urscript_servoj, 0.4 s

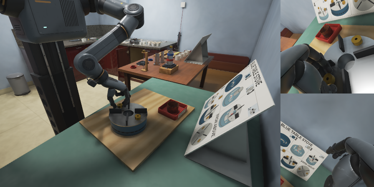R joints 111 35 -66 66 -103 90 -126, 598 69 557, 0 0 -100, 100 0 0, 96, tips 17 -13 122, 29 106 123, 6 107 125, -18 107 121. L joints 75 21 -103 103 56 -99 163, 448 -4 87, 0 1 -100, -55 -84 -1, 26, tips 17 -25 123, 25 -67 125, 6 -68 124, -13 -40 66. Torso joints 778. Camera 823 -386 424, -50 73 -47, 83 56 -1
servoj([1.9347, 0.6162, -1.1571, 1.1547, -1.7924, 1.5663, -2.1981]) # right
rq_move(0) # right
set_thumb([0.017, -0.013, 0.122]) # right
set_index([0.029, 0.106, 0.123]) # right
set_middle([0.006, 0.107, 0.125]) # right
set_ring([-0.018, 0.107, 0.121]) # right
servoj([1.3037, 0.3643, -1.8049, 1.8047, 0.9772, -1.7297, 2.8433]) # left
rq_move(187) # left
set_thumb([0.017, -0.025, 0.123]) # left
set_index([0.025, -0.067, 0.125]) # left
set_middle([0.006, -0.068, 0.124]) # left
set_ring([-0.013, -0.040, 0.066]) # left
set_torso([0.778])

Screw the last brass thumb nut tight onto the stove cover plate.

servoj([1.9344, 0.6178, -1.1567, 1.1565, -1.7920, 1.5664, -2.1976]) # right
servoj([1.2977, 0.3593, -1.8104, 1.7949, 0.9709, -1.7226, 2.8436]) # left
rq_move(210) # left
set_thumb([0.017, -0.029, 0.123]) # left
set_index([0.025, -0.059, 0.125]) # left
set_middle([0.006, -0.067, 0.124]) # left
